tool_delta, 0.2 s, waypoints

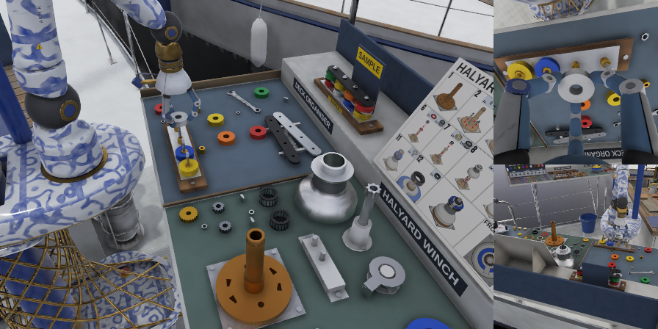R -186 603 885, 0 100 0, 35 0 94, 45, tips 0 -29 146, 26 16 146, -28 16 146. Base. Camera 1577, 1 66 75, 100 -1 0

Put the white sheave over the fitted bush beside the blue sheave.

R500500514502502500486t500512496i486492494m514492495 B500500500
